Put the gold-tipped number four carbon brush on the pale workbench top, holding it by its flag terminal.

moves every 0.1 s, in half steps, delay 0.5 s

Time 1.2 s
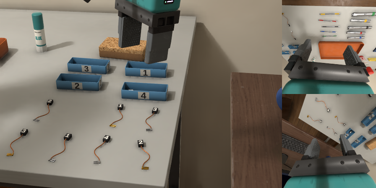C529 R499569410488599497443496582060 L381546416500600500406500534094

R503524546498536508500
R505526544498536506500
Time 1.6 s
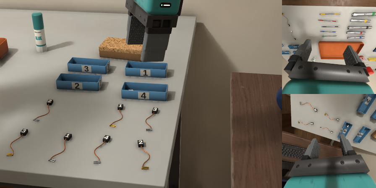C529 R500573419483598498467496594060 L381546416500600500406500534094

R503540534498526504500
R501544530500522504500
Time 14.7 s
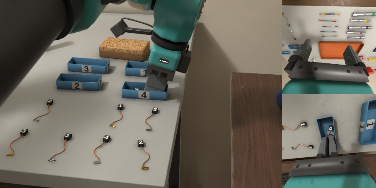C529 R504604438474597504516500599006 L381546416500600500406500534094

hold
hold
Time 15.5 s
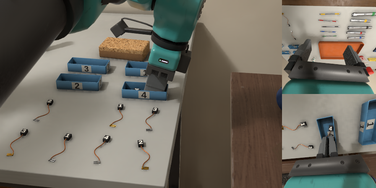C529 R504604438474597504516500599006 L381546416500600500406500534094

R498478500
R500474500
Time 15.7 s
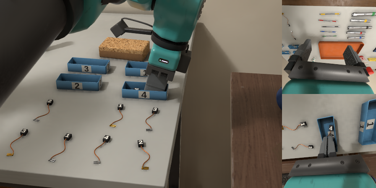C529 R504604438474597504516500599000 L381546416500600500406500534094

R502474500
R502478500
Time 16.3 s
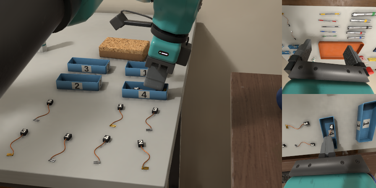C529 R504600438474597504516500599000 L381546416500600500406500534094

R502508500
R500508500
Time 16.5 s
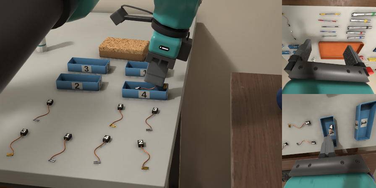C529 R504597438474597504516500599000 L381546416500600500406500534094

hold
hold
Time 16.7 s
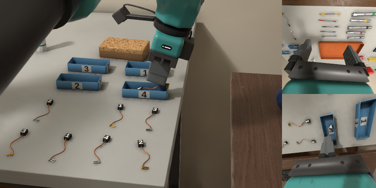C529 R506597438474597504516500599000 L381546416500600500406500534094

hold
hold
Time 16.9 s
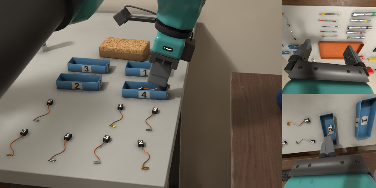C529 R506598438474597504516500599000 L381546416500600500406500534094

hold
hold
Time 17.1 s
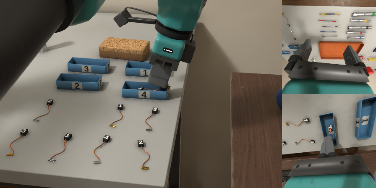C529 R506599438474597504516500599000 L381546416500600500406500534094

hold
R500500500500500500520
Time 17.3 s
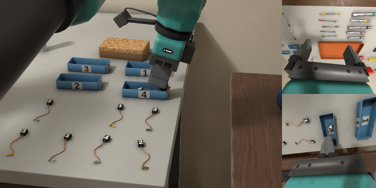C529 R506599438474597504516500599000 L381546416500600500406500534094

hold
hold
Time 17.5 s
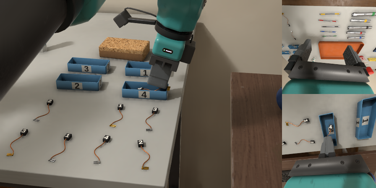C529 R506599438474597504516500599000 L381546416500600500406500534094

hold
hold
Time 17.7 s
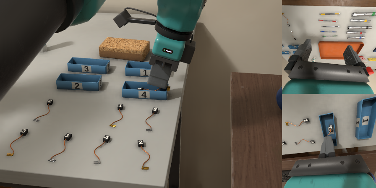C529 R506599438474597504516500599000 L381546416500600500406500534094

hold
R502500498
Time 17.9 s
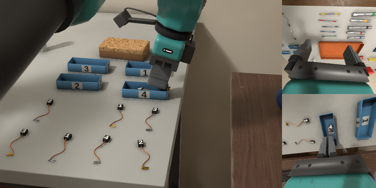C529 R506599438474597504516500599008 L381546416500600500406500534094

R506498496500498504500
R508498494502498508500
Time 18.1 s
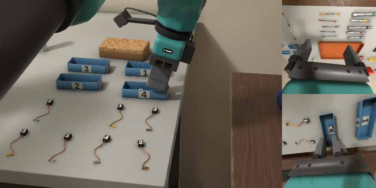C529 R506599438474597504516500599020 L381546416500600500406500534094

R508500494502500512500
R508502494502500510500
R506504496500500506500
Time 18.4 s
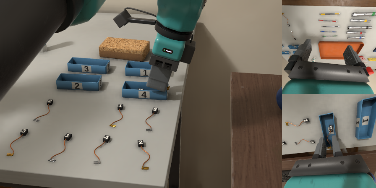C529 R506599438474597504516500599020 L381546416500600500406500534094

R502504498
hold
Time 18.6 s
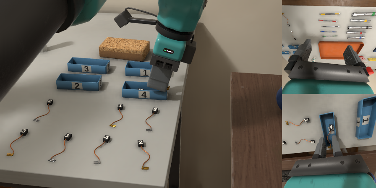C529 R506599438473596504515500599020 L381546416500600500406500534094

hold
hold
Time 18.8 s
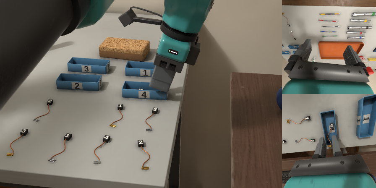C529 R507599437469595505515500599020 L381546416500600500406500534094

R502500500502500508500
R502500500504500514500
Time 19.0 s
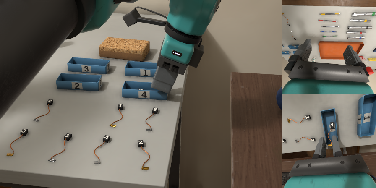C529 R508599437467594505515500599020 L381546416500600500406500534094

R504500500503500518500
R502498502501500518500
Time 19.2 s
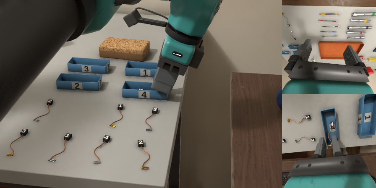C529 R508599437466594505515500599020 L381546416500600500406500534094

hold
hold
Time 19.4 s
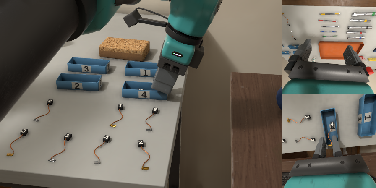C529 R508599437466594505515500599020 L381546416500600500406500534094

hold
R500500500502500502497
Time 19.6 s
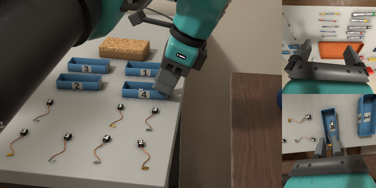C529 R508599436460591506515500599020 L381546416500600500406500534094

hold
R500500500500500500497
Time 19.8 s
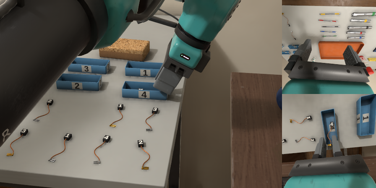C529 R509599437455589507515501599020 L381546416500600500406500534094

hold
R500500500500500500497
hold
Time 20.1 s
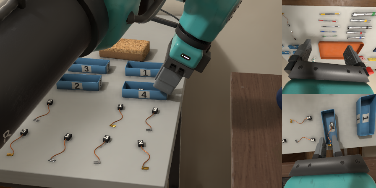C529 R509599437454589506515501599020 L381546416500600500406500534094

R500500500500500500497
hold
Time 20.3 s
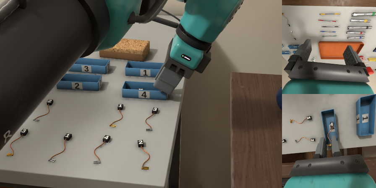C529 R509599437454588507515500599017 L381546416500600500406500534094

hold
hold
